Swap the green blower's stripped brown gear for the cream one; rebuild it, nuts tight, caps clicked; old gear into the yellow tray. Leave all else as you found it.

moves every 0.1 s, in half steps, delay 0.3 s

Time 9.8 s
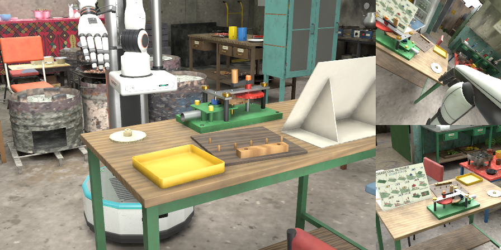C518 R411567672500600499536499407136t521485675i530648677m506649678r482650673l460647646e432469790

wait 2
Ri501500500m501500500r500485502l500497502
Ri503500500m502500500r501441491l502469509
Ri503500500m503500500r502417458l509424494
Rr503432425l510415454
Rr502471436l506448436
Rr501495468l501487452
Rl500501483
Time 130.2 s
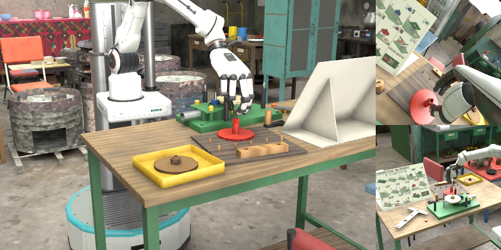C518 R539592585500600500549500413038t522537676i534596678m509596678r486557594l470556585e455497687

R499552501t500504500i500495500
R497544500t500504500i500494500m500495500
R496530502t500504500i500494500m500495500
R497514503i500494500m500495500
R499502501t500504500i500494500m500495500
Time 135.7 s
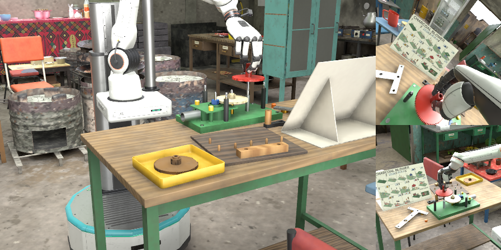C518 R558571652502600497550497413011t521549676i534580678m509584678r486561580l469559572e441485717

R497538500501500499500
R497554500
R496558502503500497500
R497550503t504521493i497488495m499489495
R499538501
R497518503
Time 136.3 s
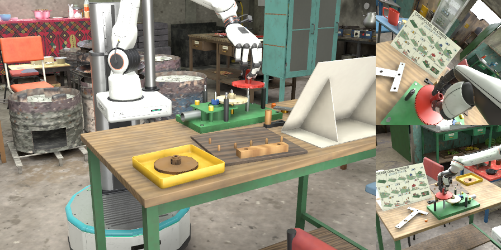C518 R558578652502600498550497413011t521549676i534580678m509584678r486561580l469559572e443486716

hold
hold
Rt503515495i498491496m500492496
R499498501t501505499i499497499m500497499
R499496501t500499500i500501500m500501500
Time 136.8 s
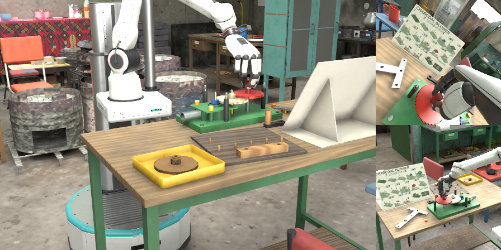C518 R558587652503600498550497413011t521549676i534581678m508583677r486561580l469559572e445486715

Rt500499500i500501500m500501500
R499494501t500498500i500501500m500502500
R499490501t500498500i500502500m500502500
R499472501t500494500i500507500m500505500r500499502l500499502
R499456501t500497500i500506500m500503500
R503450503t501493500i500509500m500507500r500496505l501496504
R513462507501496501500t501489500i500512500m501511500r500498509l501499505
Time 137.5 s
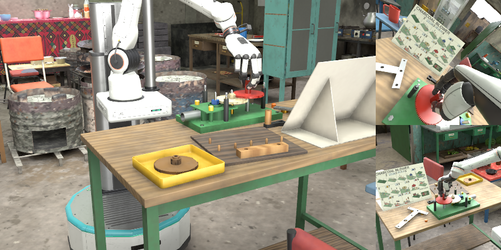C518 R558586652503600499550497413017t521546676i534583678m508587678r486561580l469559572e445486715

R533484514501490501500t500485501i500515500m501514500l501499504
R553508522500486500500t500490501r500500504l501500503
R571526530500482500500r500500503l500500502
R582532535501480501500r500500503l500500502
R589538536500478500500r500500503l500500502
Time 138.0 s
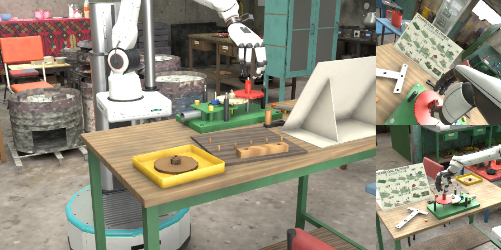C518 R562577654503600499553498415046t521533676i534600678m509600678r486558589l469557578e445486716

R589538536501478499500l500500502
R586538536501476499500l500500502
R588538535500476497500l501500502
R588540537501478496500l501500502
R586540536503478497500l501499502
